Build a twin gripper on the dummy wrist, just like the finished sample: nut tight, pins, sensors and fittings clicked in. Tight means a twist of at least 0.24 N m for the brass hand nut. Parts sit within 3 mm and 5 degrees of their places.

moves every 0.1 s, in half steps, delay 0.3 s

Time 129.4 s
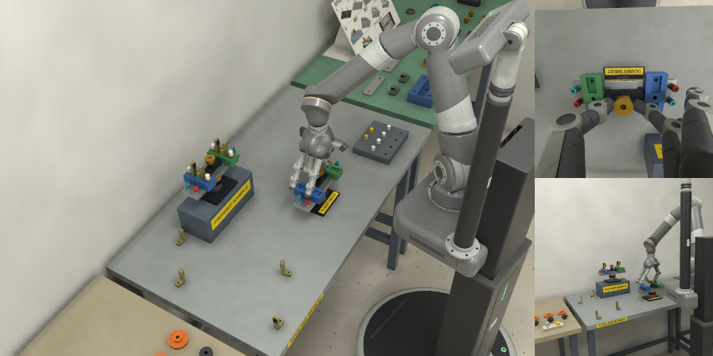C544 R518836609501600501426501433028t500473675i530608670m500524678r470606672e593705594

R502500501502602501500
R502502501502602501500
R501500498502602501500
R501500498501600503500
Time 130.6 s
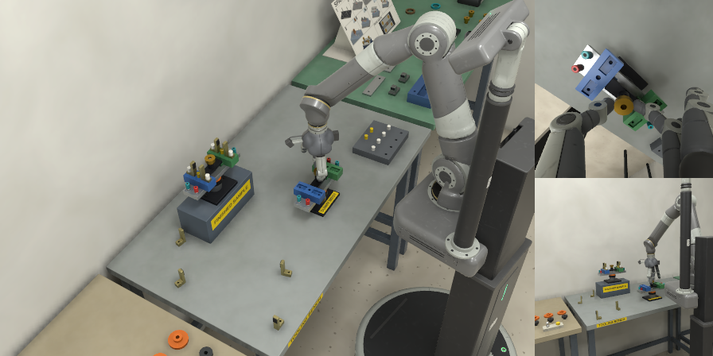C544 R519837609502600501507498600028t500473675i530608670m500524678r470606672e587702582

R500500500502602501500
R500502500501600503500
R501500498501590503500
R500500500502574501500
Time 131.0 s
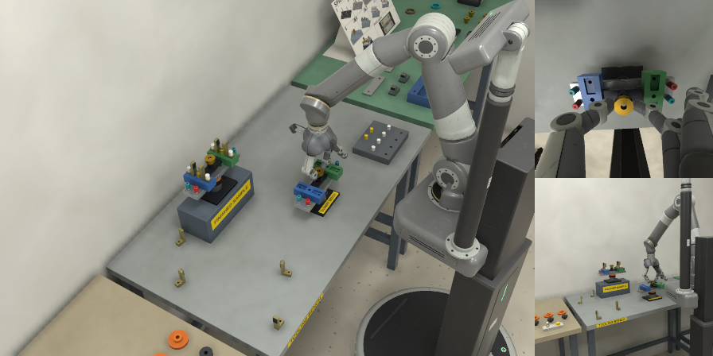C544 R519837609501600501569498573028t500473675i530608670m500524678r470606672e587702580

R500500500500542500500
hold
hold
R500502500t500508498m500487496
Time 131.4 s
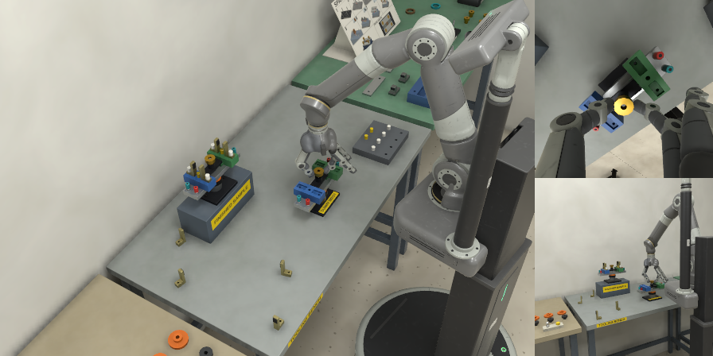C544 R519837609501600501599499517028t500473675i530608670m500524678r470606672e586702578

Rt500502499m500496499r500501500
Rt500499500m500501500
R500500500500494500500t500498500m500502500
R500500500500466500500t500497500m500503500r500500501
R500500500500436500500t500497500r500498502
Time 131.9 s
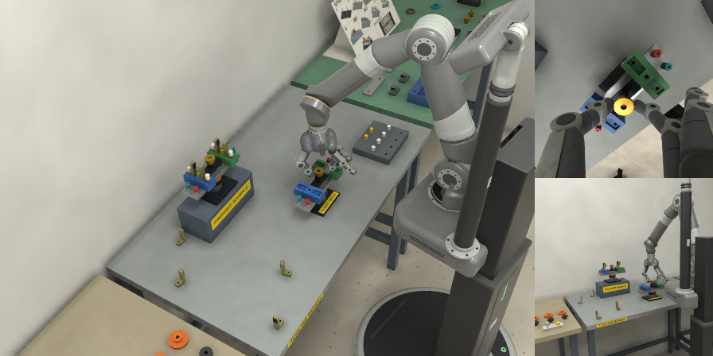C544 R519837609501600501599499517030t500472675i530608670m500525678r470606672e586702578

R500500500499416497500m500502500r500499501
R500500500499404497500i500508494m500502500r500509494
R500500500498398499500i500511492r500514490
R502500501498398499500i500508494r500510493
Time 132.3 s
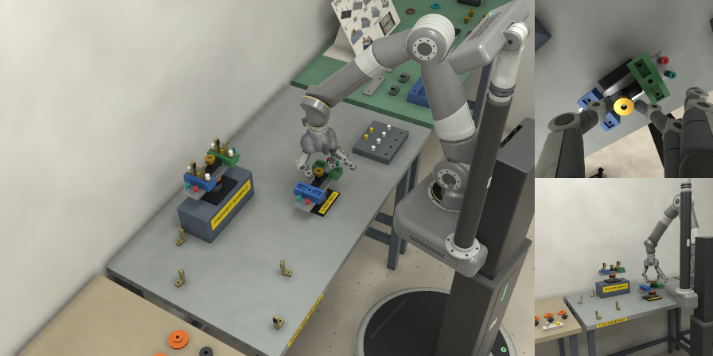C544 R519837609501600502587498549036t500469675i530608670m500528678r470605672e586702579

R500500500498398499500r500507494e509502519
R500500500499398497500i500505496r500506495
R502500501499398497500r500507493
R500500500498398499500i500505496
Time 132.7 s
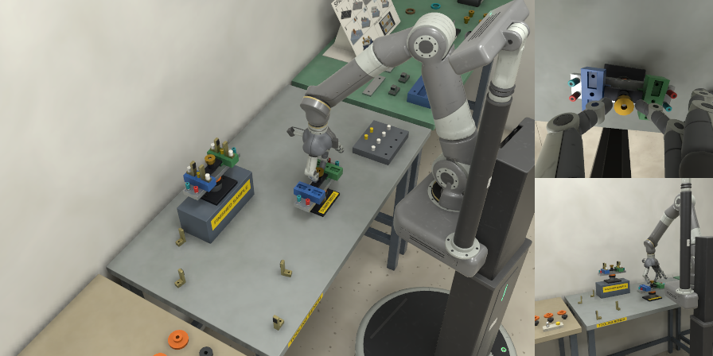C544 R519837609501600502527498596038t500468675i530615665m500530678r470617664e588702582

R500500500498398499500i500505495r500502498
R499500502499400497500i500505495r500505496
R500500500499400497500r500505496
R500500500498398499500i500503497
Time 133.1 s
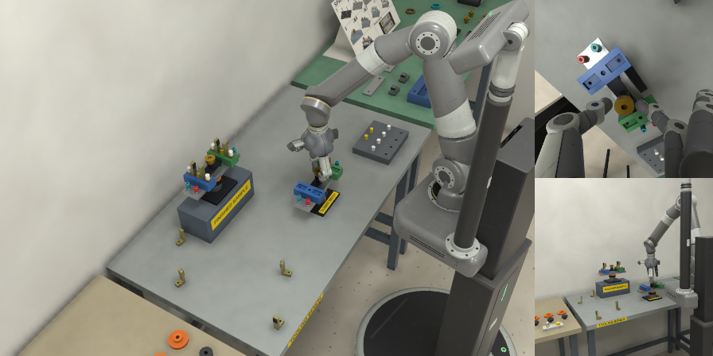C544 R519837609501600502450499587038t500468675i530620661m500530678r470620661e589703585

R502500501498398499500e511506525
R502500501499398497500i500503497r500501499
R500500500499398497500i500503497
R498500499499398497500i500503497
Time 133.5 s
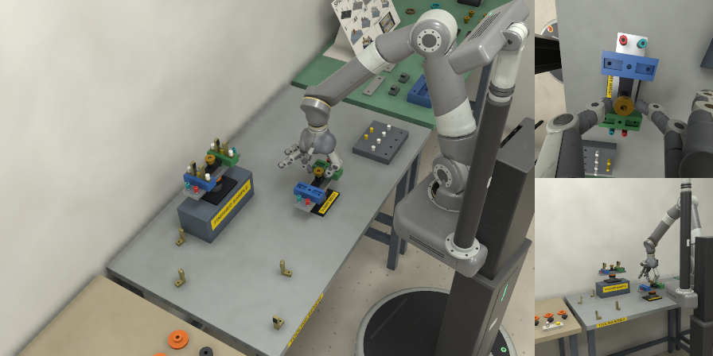C544 R518837609501600501404500526038t500468675i530619662m500530678r470624658e591704589

R500500500498398499500
R500500500498396499500i500505496
R500500500499394497500
R500500500499394497500e511512533
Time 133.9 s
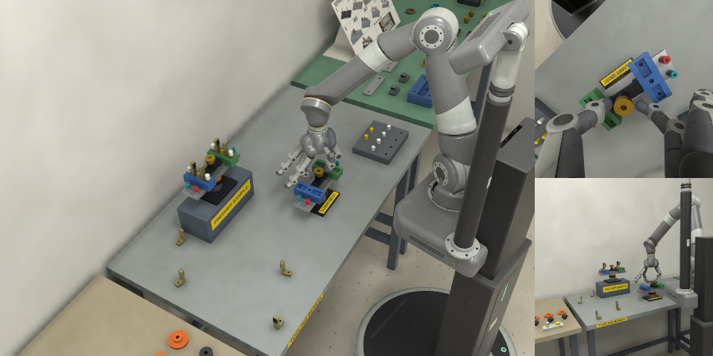C544 R518837609501600502414502449038t500468675i530616664m500530678r470623658e593705594

R500500500498394499500i500505496
R502500501498394499500i500505496
R500500500499398497500t500504501m500494500
R500500500501410498500
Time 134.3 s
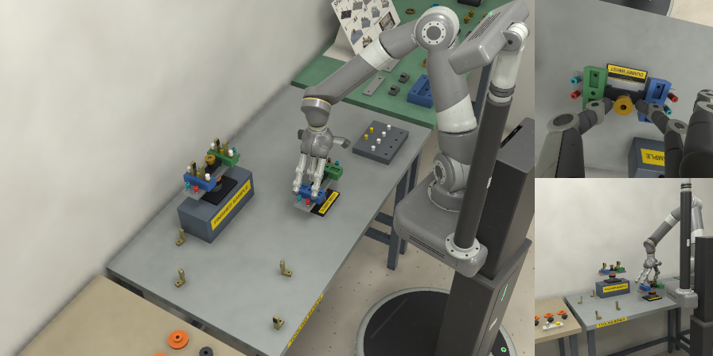C544 R518837609501600501478502402038t500468675i530621661m500530678r470623658e596707600

R500500500500430500500m500494500
R500500500500464500500t500505500m500498500
Rt500502499m500496499r500501499
Rt500506498i500499500m500489497r500499501
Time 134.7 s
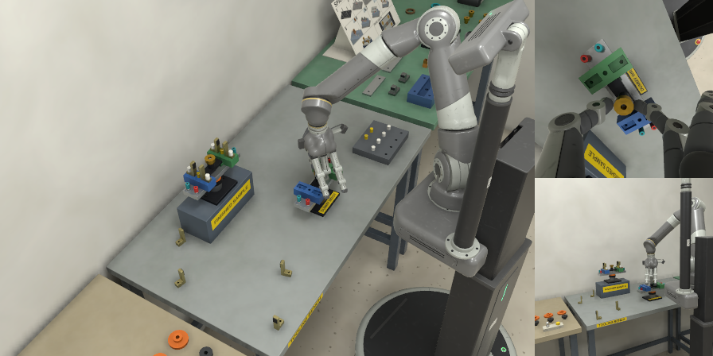C544 R518837609501600502544501410033t500471676i530623658m500526678r470623658e597709605

R500500500500510500500t500510497i500495504m500482494r500495504
R500500500500538500500t500512496i500492506m500480493r500492507
R500500500500570500500t500513496i500493505r500491507
R500500500501592503500i500496503m500481493r500492506
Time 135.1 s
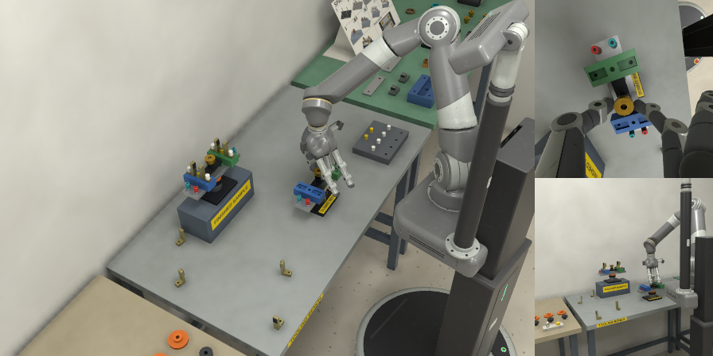C544 R519837609501600502557501418029t500472676i530621661m500525679r470622659e598710606

R500500500501604503500i500499501r500492506e491488472
R500500500502608501500i500501499r500492505
R500500500502606501500
R500500500501604503500r500498501
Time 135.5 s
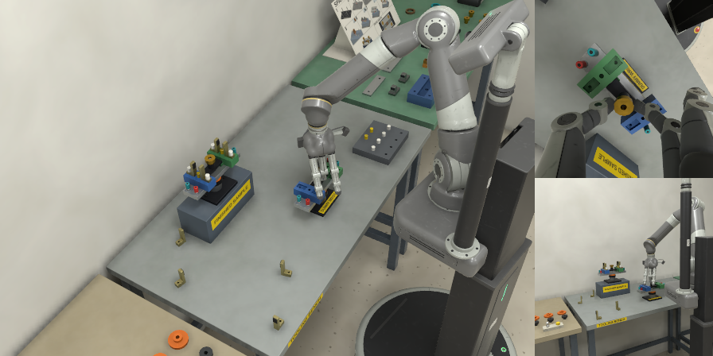C544 R519837609501600501503501400028t500473676i530608671m500524678r470612667e595707601

R502500501501604503500i500496502r500496502
R500500500502604501500i500494503r500495503
R500500500502602501500
R502500501502602501500i500494503r500496502
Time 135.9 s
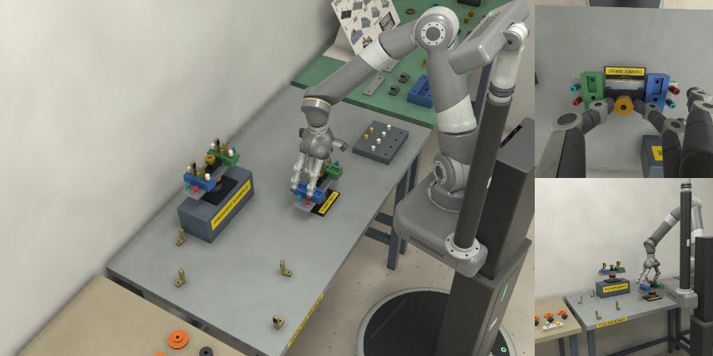C544 R518837609501600501429501430028t500473676i530608670m500524678r470606671e593705594

R500500500501602503500i500494503r500498501
R500500500501602503500e495496487
R502500501502602501500i500495502r500498500
R500500500500602500500
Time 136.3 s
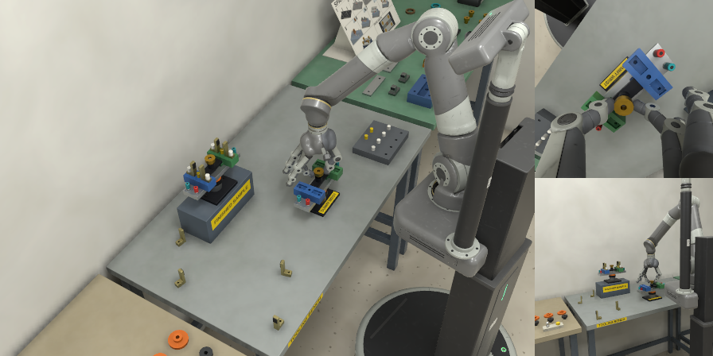C544 R518837609501600502400501502028t500473676i530601673m500524678r470600674e590704589

R501500498501602503500
R501500498501604503500r500497501
R500500500502604501500
R500500500502602501500
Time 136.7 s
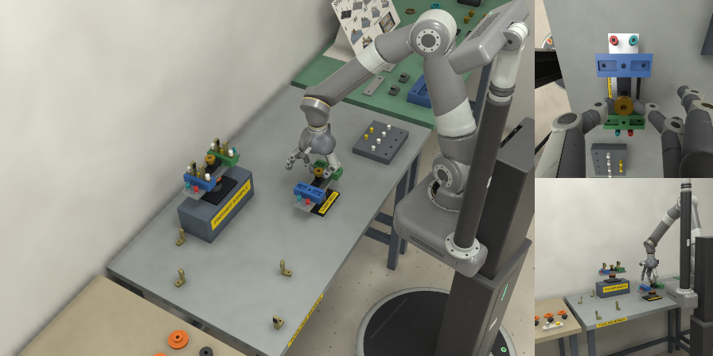C544 R518837609502600501431500572028t500473676i530595676m500524678r470597675e589703586

R500500500501602503500
R500500500501602503500
R500500500502600501500
R500500500502598501500
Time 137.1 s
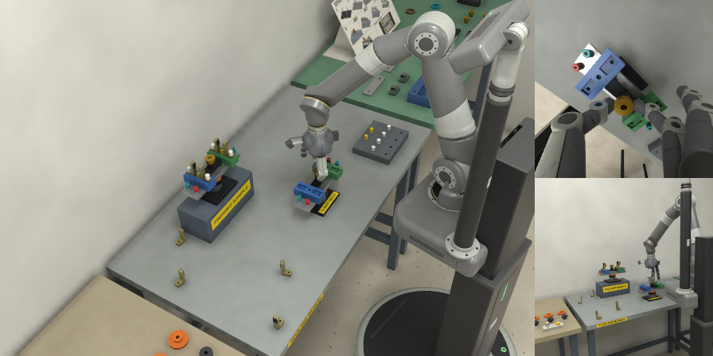C544 R518837609501600501504499600027t500473676i530595676m500524678r470595676e587702582

R500500500502598501500e499500493
R500500500502598501500
R500500500502598501500
R500500500502596501500
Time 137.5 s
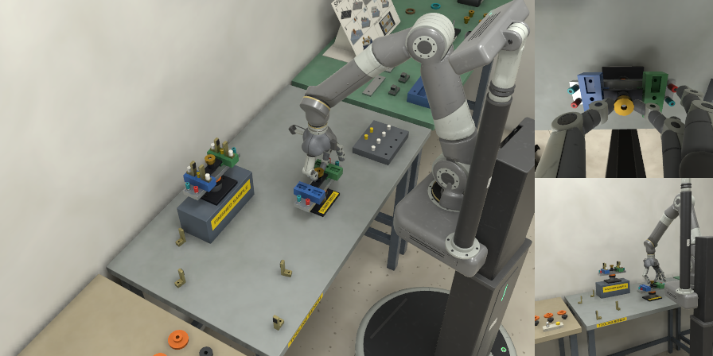C544 R519837609501600501573498569027t500474676i530595676m500524678r470595676e586702580

R500500500502588501500
R500500500502576501500
R500500500502548501500
hold
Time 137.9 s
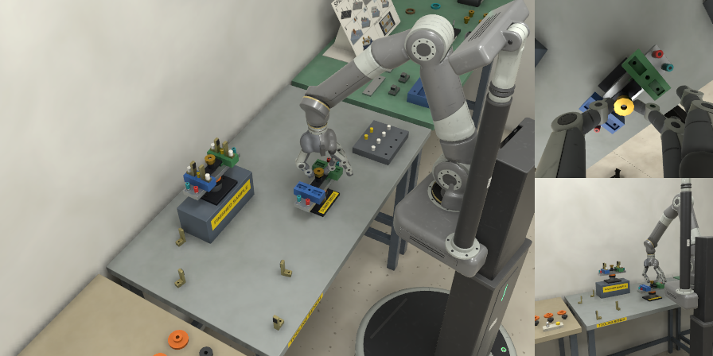C544 R519837609501600501600499502027t500473676i530595676m500524678r470595676e585702577

hold
hold
Rt500506498m500489497
Rt500501500m500499500
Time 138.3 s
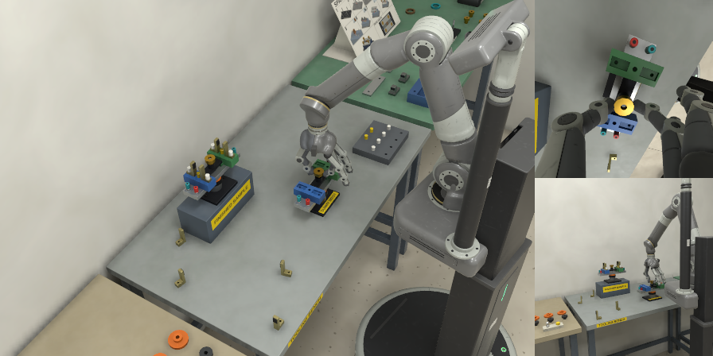C544 R518837609501600502596499473027t500473676i530595676m500524678r470595676e584702577

Rt500499500m500501500
R500500500500494500500t500497500m500502500
R500500500498466499500t500496500m500503500
R500500500498436499500t500496500m500503500
R500500500498414499500
R503500499498402499500i500511494m500502500r500511495
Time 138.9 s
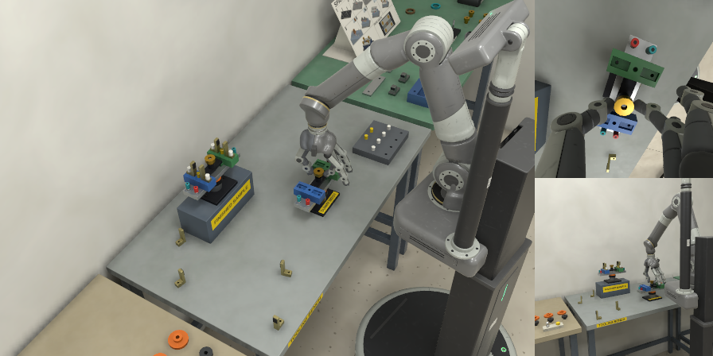C544 R518837609501600502598499478033t500471676i530595676m500527679r470595676e585702577

R502500501498400499500i500517491r500520489
R500500500498398499500i500517490m500501499r500520488e508500517
R498500499498398499500i500515490r500516489
R500500500499398497500i500513490r500511491
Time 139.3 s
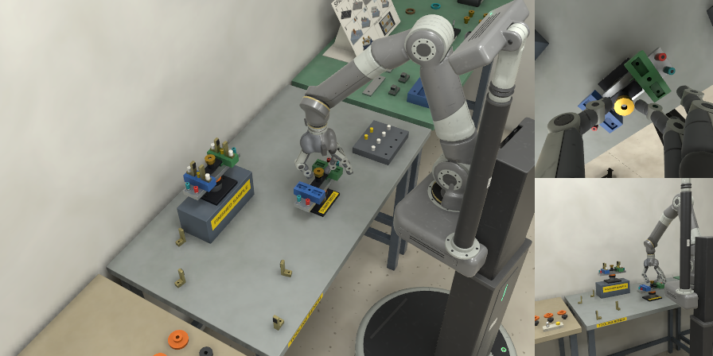C544 R519837609501600501590498544039t500468676i530600673m500530679r470601674e586702579

R500500500499398497500i500510492r500508494
R500500500498398499500i500507495r500505496
R502500501498398499500
R502500501498398499500
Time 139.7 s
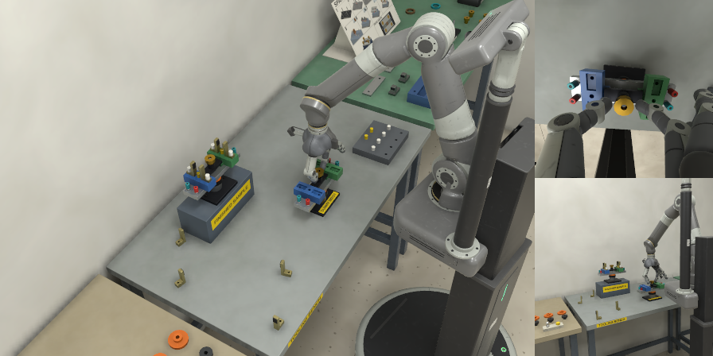C544 R518837609502600502531498595039t500468676i530619661m500530678r470621660e587703582

R500500500498398499500
R500498500499398497500e509504519
R500498500499398497500
R499500502498400499500
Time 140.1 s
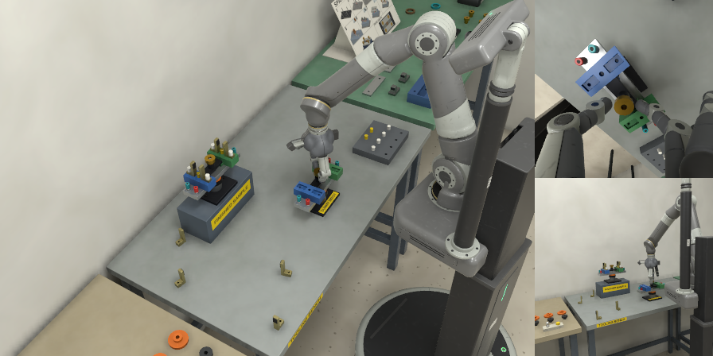C544 R519837609501600501454499589039t500468676i530625657m500530678r470625657e588703585

R500502500498398499500
R502500501499398497500
R502500501499398497500
R500500500498398499500e510506526
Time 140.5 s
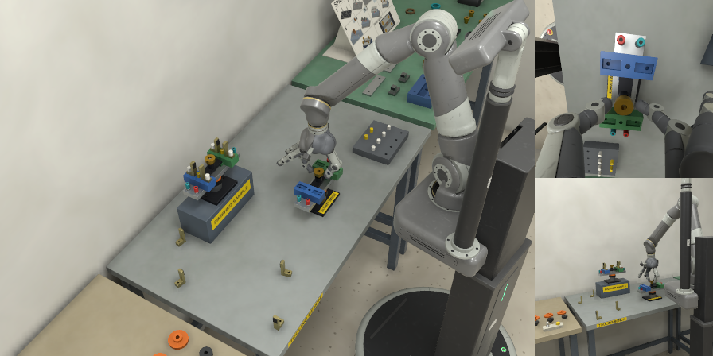C544 R518837609501600501405501530039t500468676i530624657m500530678r470624657e590704589

R500500500498398499500
R500500500499400497500
R500500500499400497500
R500500500498396499500
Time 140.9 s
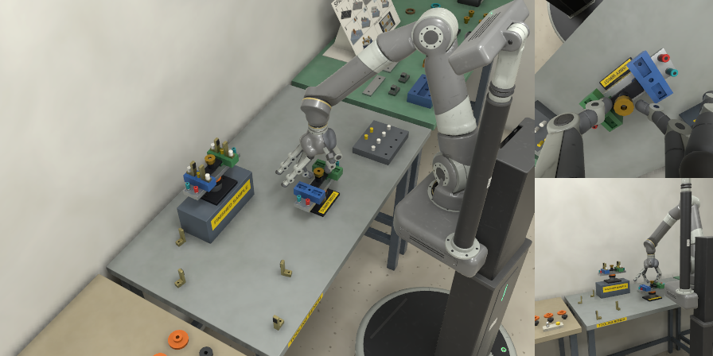C544 R519837609501600501412501453039t500468676i530624657m500530678r470624657e593705594

R500500500498394499500
R500500500499394497500e514514537
R499500502501396498500t500505500m500496500
R499500502498406499500
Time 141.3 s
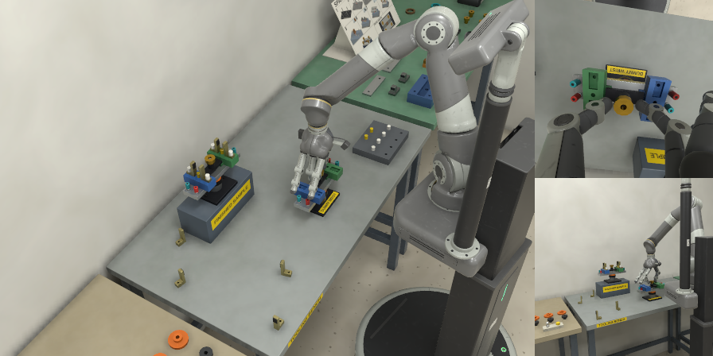C544 R519837609501600501473501404039t500468676i530624657m500530678r470624657e595707599

R501500498498424499500t500505500m500496500
R500500500500458500500t500505500m500496500
Rt500500499m500495500
R501500498500500500500t500502500m500499500
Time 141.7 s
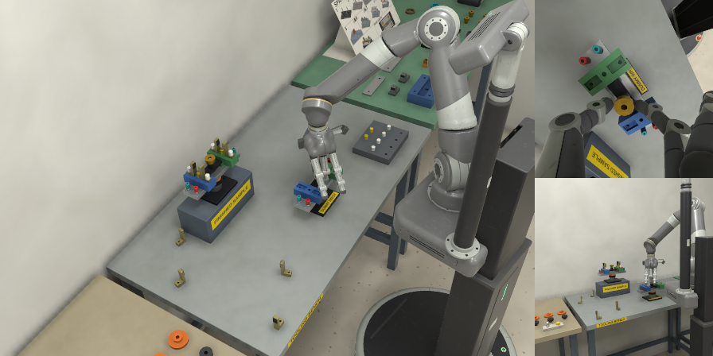C544 R518837609501600501546500411033t500471676i530624657m500527678r470624657e598710607

R500500500500506500500t500506498i500498502m500493498r500499501
R500500500500532500500t500511497i500494505m500487496r500495504
R500500500500564500500t500513496i500493506m500483494r500491508
R500500500502588501500i500492506
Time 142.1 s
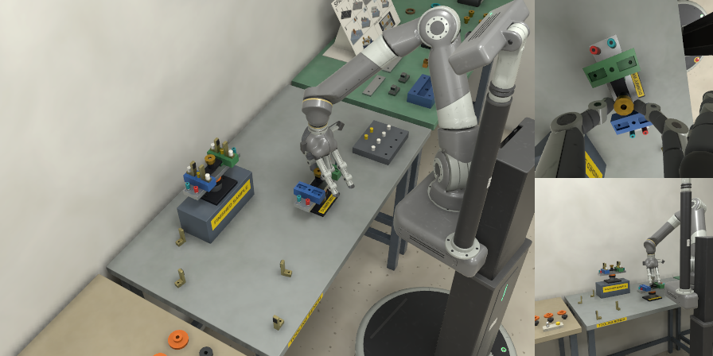C544 R519837609501600501556501417031t500472676i530624657m500526678r470624657e598710607

R500500500502602501500t500513496i500492506m500483494r500492506
R501500498501608503500i500492506r500492506
R500500500501608503500i500492505r500492505
R500500500502606501500i500492505r500492505
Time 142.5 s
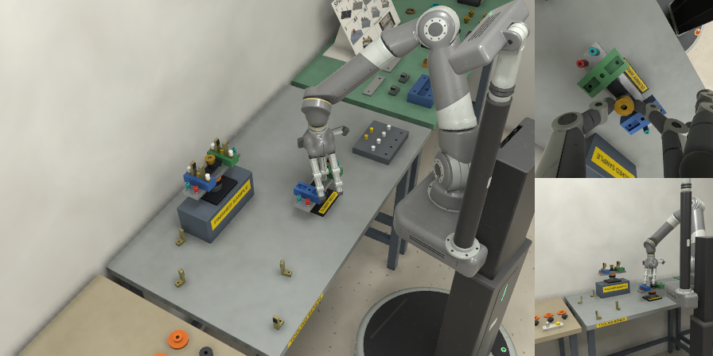C544 R518837609501600501506501400028t500474676i530616664m500525678r470616664e595707601

R500500500502604501500i500492505e490492478
R500500500501602503500i500492505r500494503
R500500500501602503500
R500500500502602501500r500495503
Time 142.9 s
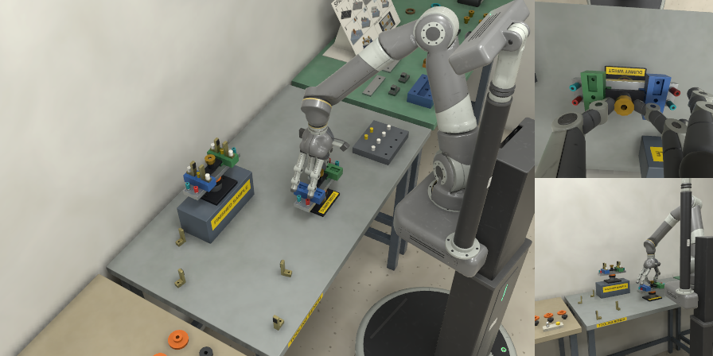C544 R518837609501600501431502428028t500474676i530607670m500524678r470606671e593705594

R500500500502602501500r500495503
R500500500501604503500
R500500500501604503500r500498501
R500500500502602501500
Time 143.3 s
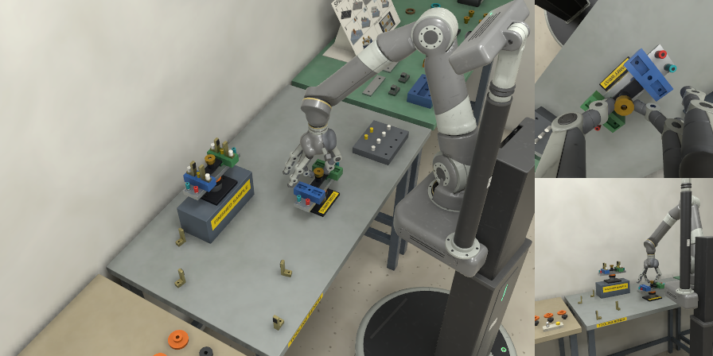C544 R519837609501600502400501498028t500474676i530600675m500524678r470601674e590704589

R500500500502602501500
R500500500501602503500
R500500500501602503500e497498492
R500500500501602503500
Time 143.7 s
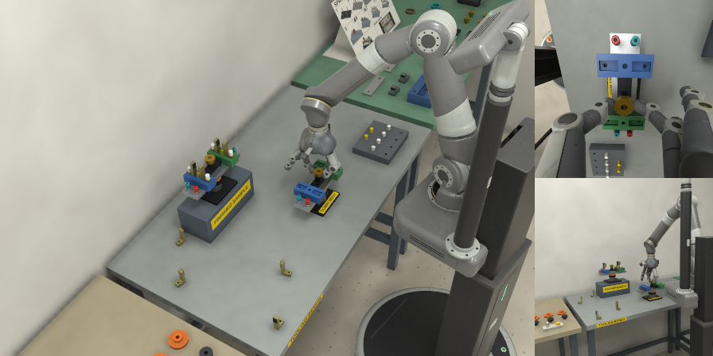C544 R519837609502600502429500571028t500474676i530600675m500525678r470598676e588703585

R500500500501604503500
R500500500502602501500
R500500500502602501500
R500500500502602501500
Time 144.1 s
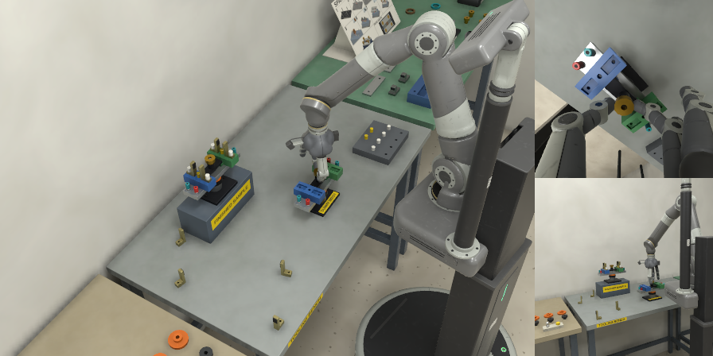C544 R518837609501600501501499600028t500474676i530600675m500525678r470598675e587702583

R502500501501600503500
R502500501501600503500
R500500500502598501500
R500500500502596501500
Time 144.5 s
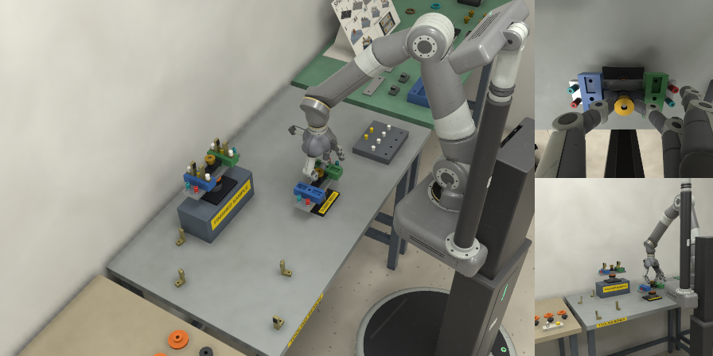C544 R518837609501600501572498570028t500474676i530600675m500525678r470598675e586702580

R502500501502590501500
R502500501502580501500
R500500500500550500500
R501500498500518500500
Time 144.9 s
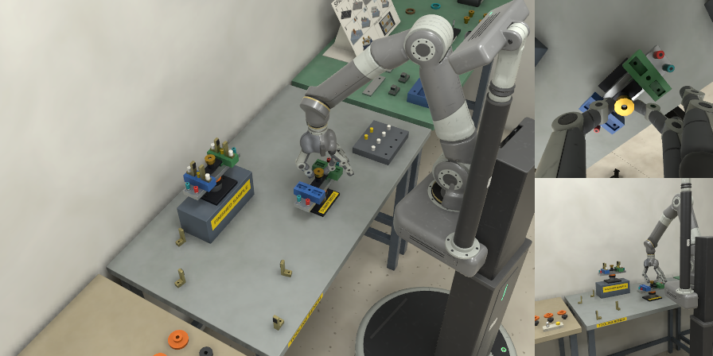C544 R518838609501600501600499502028t500474676i530600675m500525678r470598675e584702577

hold
hold
Rt500510497m500485495r500499500
Rt500504499m500494498r500499500
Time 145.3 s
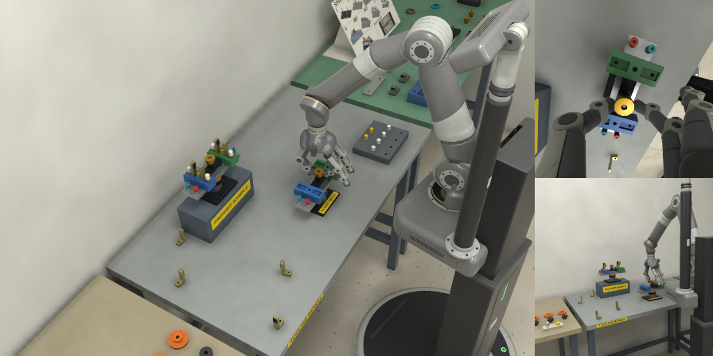C544 R518838609501600502596499471028t500474676i530600675m500525678r470598675e584702576

R502500501500498500500t500499500m500501500r500501500
R502500501500492500500t500498500m500502500r500501500
R500500500500468500500t500497500m500503500
R500500500498438499500t500496500m500504500e507502514
R500500500498414499500m500503500
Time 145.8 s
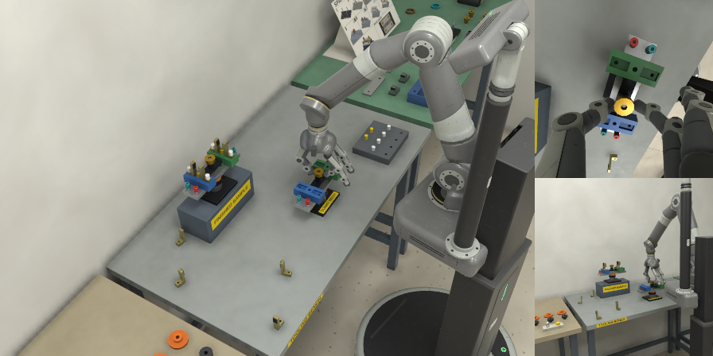C544 R519838609501600502597499474031t500472676i530600675m500526678r470599675e584702576

R499498502498402499500i500503498r500503498
R500498500499398497500i500514491r500514492
R500500500499398497500i500515491r500515490
R500502500498398499500i500515489r500514491
